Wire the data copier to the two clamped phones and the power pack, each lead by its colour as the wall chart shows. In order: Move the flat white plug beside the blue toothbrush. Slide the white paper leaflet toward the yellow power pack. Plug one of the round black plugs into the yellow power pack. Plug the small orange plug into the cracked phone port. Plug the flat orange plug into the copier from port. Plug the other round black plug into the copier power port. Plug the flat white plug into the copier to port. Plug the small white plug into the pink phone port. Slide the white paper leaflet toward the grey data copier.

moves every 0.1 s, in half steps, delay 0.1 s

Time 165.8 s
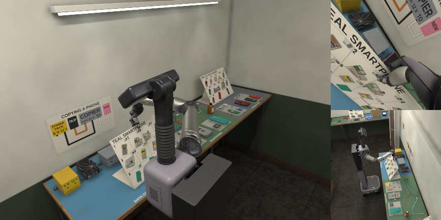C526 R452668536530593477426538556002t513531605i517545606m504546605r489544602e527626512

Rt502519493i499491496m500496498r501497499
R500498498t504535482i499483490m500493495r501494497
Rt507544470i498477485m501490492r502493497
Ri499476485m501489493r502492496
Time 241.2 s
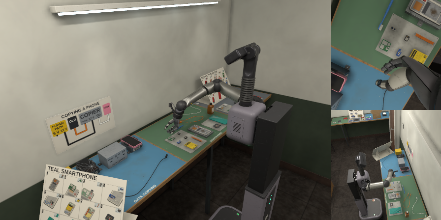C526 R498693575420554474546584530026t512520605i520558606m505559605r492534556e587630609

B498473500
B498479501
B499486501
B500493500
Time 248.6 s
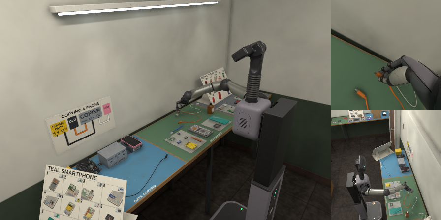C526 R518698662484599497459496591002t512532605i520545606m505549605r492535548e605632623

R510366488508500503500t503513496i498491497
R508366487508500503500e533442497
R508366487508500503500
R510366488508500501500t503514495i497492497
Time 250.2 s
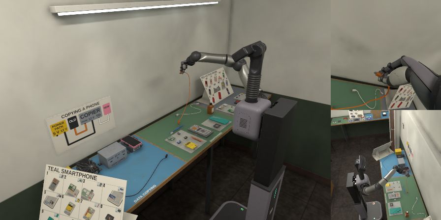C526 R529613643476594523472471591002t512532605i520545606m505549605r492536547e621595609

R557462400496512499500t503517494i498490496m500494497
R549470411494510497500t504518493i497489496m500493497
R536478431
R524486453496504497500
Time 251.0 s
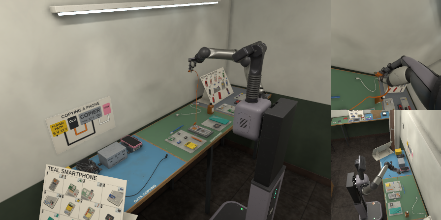C526 R540606624479595521478474594002t512532605i520545606m506548605r492536547e628588603

hold
hold
R498498498
R496498497
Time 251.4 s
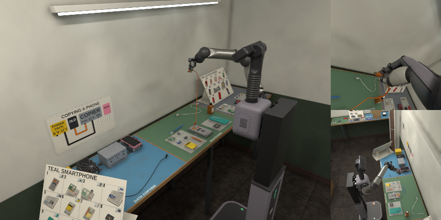C526 R540606624479595521478474594002t512532605i520545606m506548605r492536547e628588603

hold
hold
hold
hold
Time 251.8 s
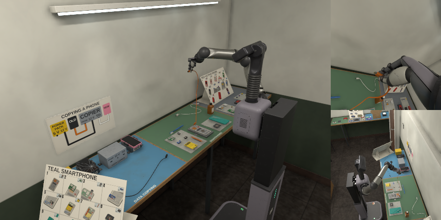C526 R540606624479595521478474594002t512532605i520545606m506548605r492536547e628588603

hold
B500501500
B501506500
B501513500
B502521500
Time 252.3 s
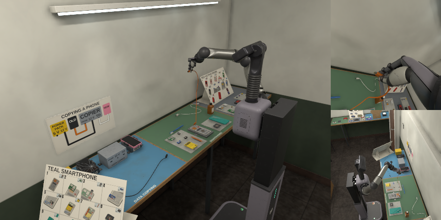C526 R539606624479595521478474594002t512532605i520545606m506548605r492536547e626588601

B503528500
B504535500
B505542500
B505548500
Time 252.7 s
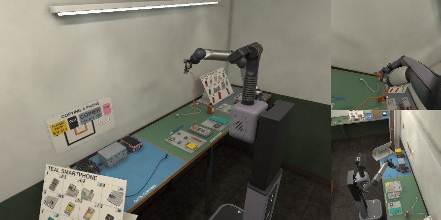C526 R530606616479595521478474594002t512532605i520545606m506548605r492536547e618588595

B506553500
B506558500
B507562500
B507566500
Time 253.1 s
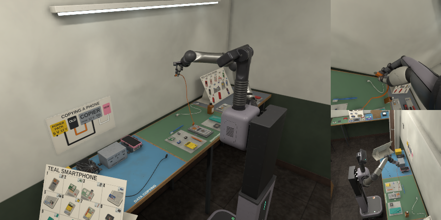C526 R511606600479595521478474594002t512532605i520545606m506548605r492536547e596588576

B507569500
B507571499
B508573499
B508573500
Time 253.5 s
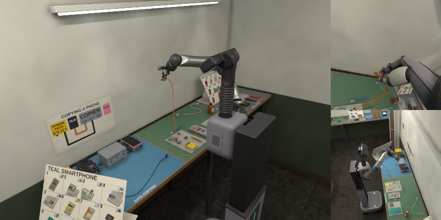C526 R489606580479595521478474594002t512532605i520545606m506548605r492536547e574588556

R498500498 B508573500
B507572500
B507571500
B507568500
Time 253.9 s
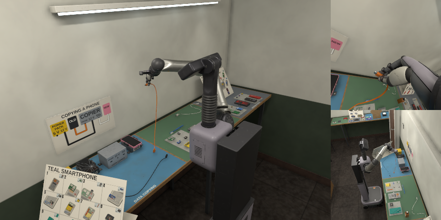C526 R465606560479595521478474594002t512532605i520545606m506548605r492536547e550588536

B507565500
B507561500
B506556500
B506551500
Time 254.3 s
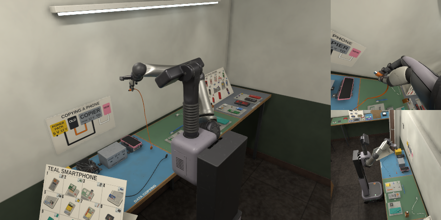C526 R444606542479595521478474594002t512532605i520545606m506548605r492536547e530588519

B505545500
Rt505518493 B504539500
B503533500
B503526500
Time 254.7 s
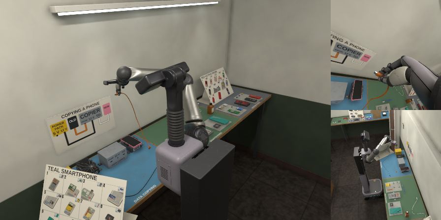C526 R431606531479595521478474594002t512532605i520545606m506548605r492536547e519588510

B502518500
B501511500
hold
hold
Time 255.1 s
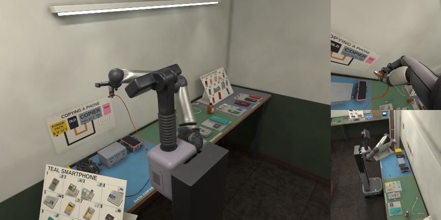C526 R424606525479595521478474594002t512532605i520545606m506548605r492536547e513588504

hold
hold
hold
hold
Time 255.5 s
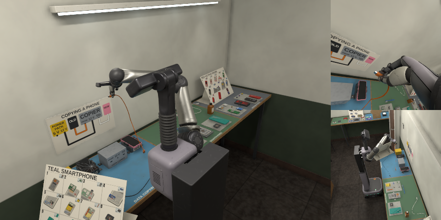C526 R425606526479595521478474594002t512532605i520545606m506548605r492536547e513588504

hold
hold
R500502486498506500500
R501506472494512501500
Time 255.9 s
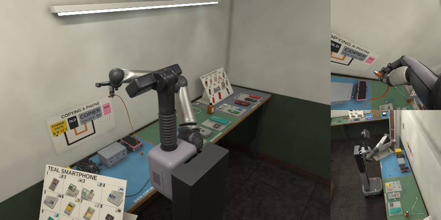C526 R425606525479595521478474594002t512532605i520545606m506548605r492536547e513588504

R499512443486524500500
R500518417480536501500
R499526394474546500500
R501534385472550499500
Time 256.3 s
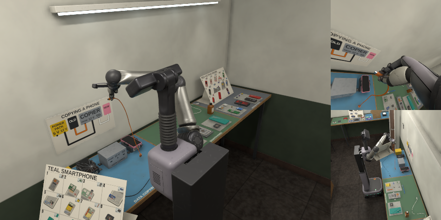C526 R425609515481597516494483598002t512532605i520545606m506548605r492536547e507585498

R501542397474544500500
R501552419480536501500
R500560449486522500500
R500568474492512499500
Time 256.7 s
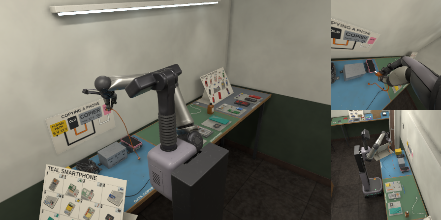C526 R425615499483598506518497598002t512532605i520545606m506548605r492536547e501585493

R498576486496504499500
R496580489496504501500
R490584484489506504500
R483588479483510505500
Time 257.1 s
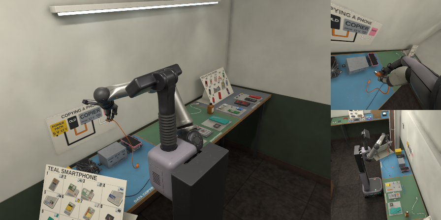C526 R425630495483599503524501597002t512532605i520545606m506548605r492536547e497587495

R477592470476514508500
R469598464472516510500
R466600460469520513500
R466602460467520513500
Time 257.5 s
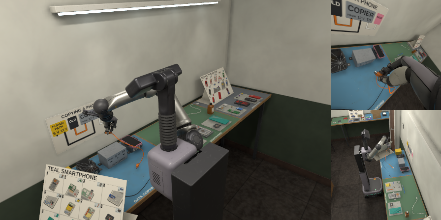C526 R420647489478597490532516593002t512532605i520545606m506548605r492536547e491593499

R468600460467522515500
R469598464465522516500
R472594473464524522500
R476590484461526530500
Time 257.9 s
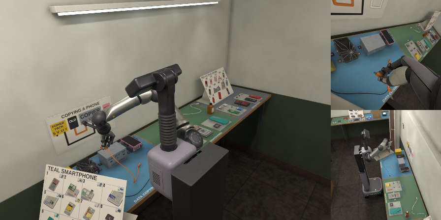C526 R415663483469592477540535585002t512532605i520545606m506548605r492536547e486598502

R481584495459528538500
R483580503458530544500
R484578510458532546500
R484578511458534548500
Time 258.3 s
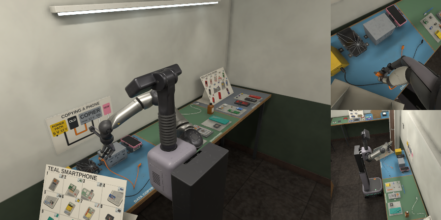C526 R409680481442572462542566562002t512532605i520545606m506548605r492536547e488609513

R484578510457534550500t504517494m499493497
R485578508457534550500
R485578506458532548500
R483576503456530545500
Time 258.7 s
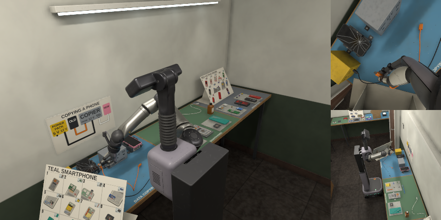C526 R405693483417541462529590534002t512532605i520545606m506548605r492536547e491619521

R481576505458528544500
R478576510463528540500
R477572518474524532500
R476564522482518523500
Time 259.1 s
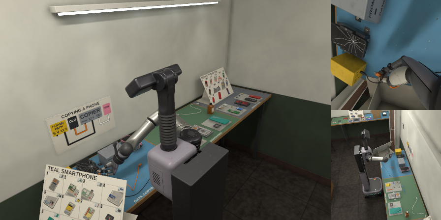C526 R401706484405510471508599506002t512532605i520545606m506548605r492536547e497648528

R479548519
R483532515497506508500
R490514509
R495506505
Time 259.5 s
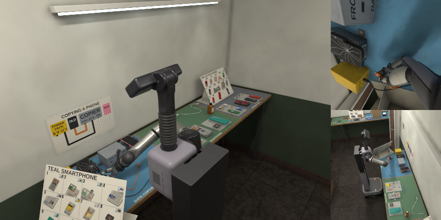C526 R398714488403501477501600500002t512532605i520545606m506548605r492536547e499658528

hold
hold
hold
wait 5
R493500505493500495500t503520492i497488495
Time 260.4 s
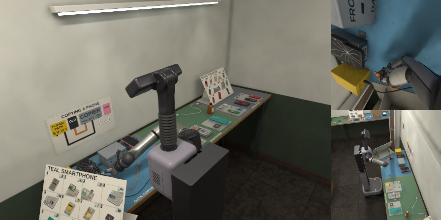C526 R397715488403500477500600500002t512532605i520545606m506548605r492536547e499659527

R486500510488500488500t504523490i497487494m499492496
R479502515482500485500m499491495
R477500514482500485500
R484500511i496488495
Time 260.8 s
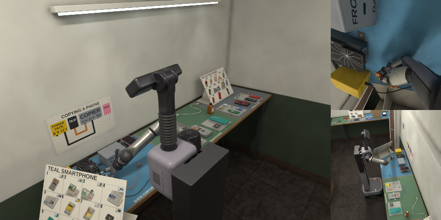C526 R395715490403505477506599492001t512532605i521544606m505548605r492536547e495654527

R493498507495500495500
Rt504517494i497491497m499494498
R500498498i497490496
hold
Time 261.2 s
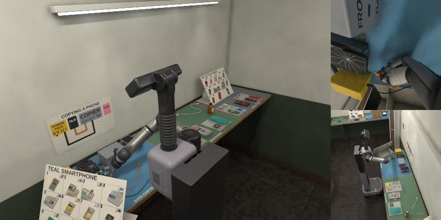C526 R393715492403507477510599488002t512532605i521545606m505548605r492536547e491648526

Rm500494497
hold
hold
hold
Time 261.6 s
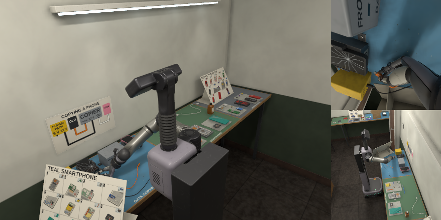C526 R393715492403507477510599488002t512532605i521545606m505548605r492536547e491648526

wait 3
R497504506504486503500
R493508517507472505500
R489508527509462508500
R489506529509460506500
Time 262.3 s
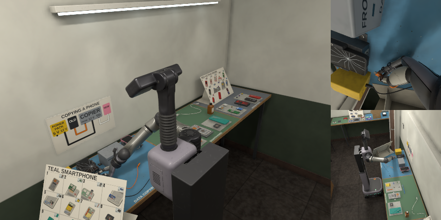C526 R393716493405506470509599490002t512532605i521545606m505548605r492536547e489645524

R490502523508472503500
R492500513
R493500505
R495498503
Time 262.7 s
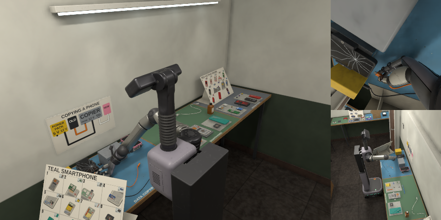C526 R391717497412505453508600496002t512532605i521545606m505548605r492536547e481638519

R496498501
R496498501
R496500499498496500500
R498500500498494498500
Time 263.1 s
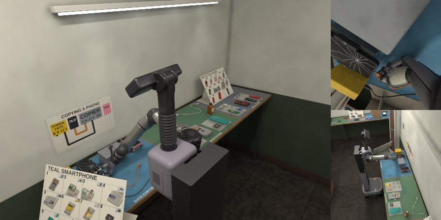C526 R390717497412505453508600496002t512532605i521545606m505548605r492536547e480638519

R496500499496492497500
R496500497496492497500t503518493i496489496m500493497
R496498499494490497500t503517494m500494497
R498498502495488495500t504518493i497489495m500493496
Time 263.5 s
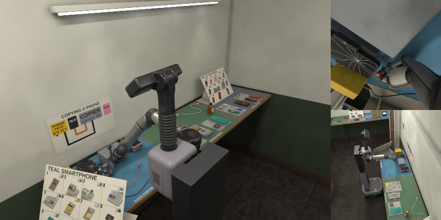C526 R390717497414505449509599494002t512532605i520545606m505548605r492536547e478638516

R497496504495488495500t505520492i497488495m499492496
R497496506495486495500t505522490i496487494m499491495
R499496506495486495500t505523490m499490495
R499496504495488493500i497485493
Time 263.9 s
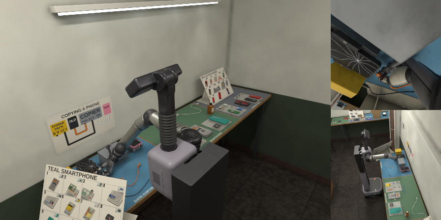C526 R390717498418506443512599492001t511532605i519545606m505548605r492536547e475637515

R500498502497492495500i499484493m500491496
R500498502
R499496504i496487494
hold
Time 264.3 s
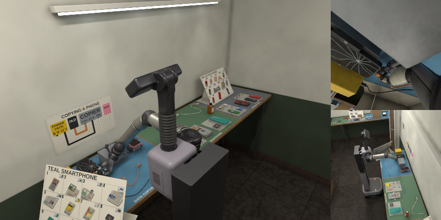C526 R390717498422507438516598490001t511532605i523543606m506548605r492536547e473638513

R497496504
R495498503
hold
hold
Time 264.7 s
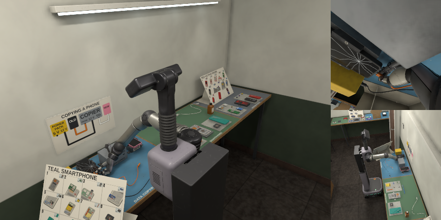C526 R390717498422507438516598490001t511533605i520545606m506548605r492536547e473638513

Rt507522490i496486494m499490495
hold
Ri498484493
hold
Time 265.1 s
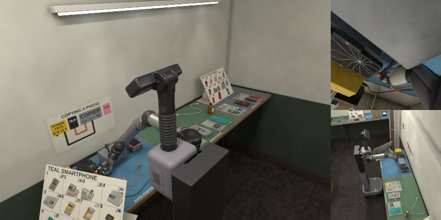C526 R390717499422506438516598490001t510531605i514545606m506546604r492536547e473638513

hold
Ri496488495
hold
hold
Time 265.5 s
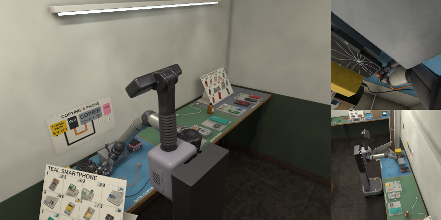C526 R390717498422507438516598490001t511532605i522544606m506547604r492536547e473638513

hold
hold
hold
Rt509531483i495482491m498486492
R496498501t509534481i495481490m498485491
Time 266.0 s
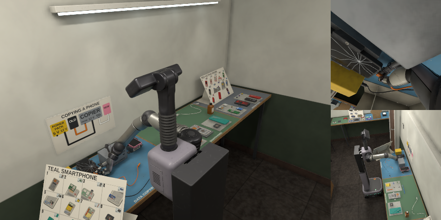C526 R390717498422507438516598490001t511532605i520544606m506547604r492536547e473638513

R495498503
Rt510534481i494482491
hold
R495496503
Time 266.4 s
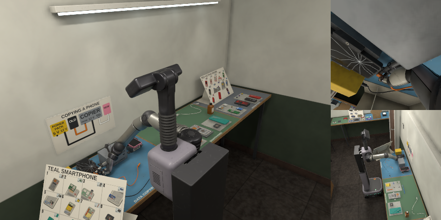C526 R390717499422507438516598490001t510532605i520544606m504547604r492536547e473638513

hold
hold
R493498505
hold
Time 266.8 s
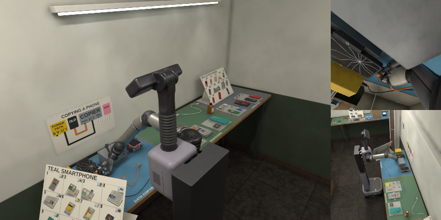C526 R390717499422507438516598490001t511532605i521544606m504547604r492536547e473638513

hold
R493496505
hold
hold
R491498507
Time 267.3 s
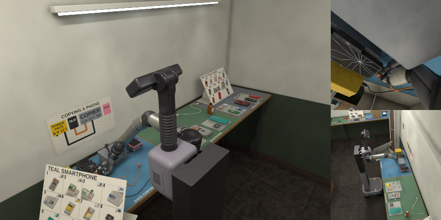C526 R390717499422507438516598490001t511532605i521544606m504547604r492536547e473638512

hold
Rt511534481i494481490m500485491
hold
R491496507
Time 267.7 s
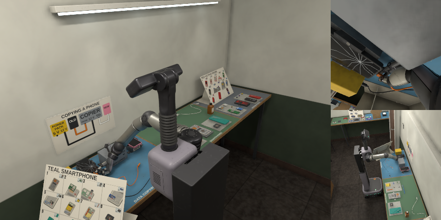C526 R390717499422507437516598490001t510532605i520544606m505547604r492536547e473639512

hold
R488496508
hold
hold
hold
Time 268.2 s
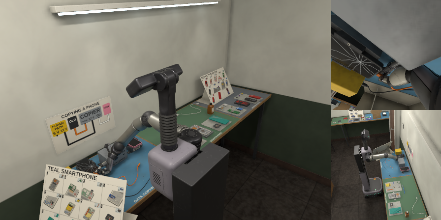C526 R390717499422507437516598490000t511533605i520544606m506547604r492536547e473639512

R488498508
hold
Rt512534481i495480490m498484490
R487496508
hold
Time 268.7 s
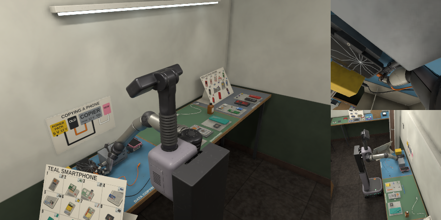C526 R390717499422507437516598490000t510532605i520544606m506547604r492536547e473639512

hold
R488498508
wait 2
R486498510
R484498511
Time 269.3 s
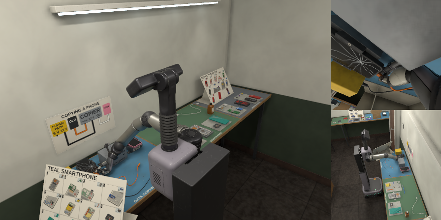C526 R390716499422507437516598490001t510533605i519545606m505547604r492536547e473639512

R482498513
R482498513t507534480i495481490m499486493
R479498515
R482498513
